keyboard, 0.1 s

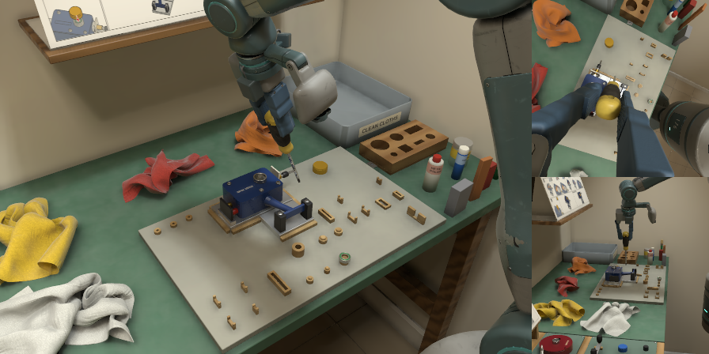R 34 453 747, 29 94 21, 67 -4 -74, 31. Base. Camera 695, 0 60 80, 100 0 0

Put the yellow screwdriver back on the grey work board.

> d18 f12 s7 i3 e1 l4 x10
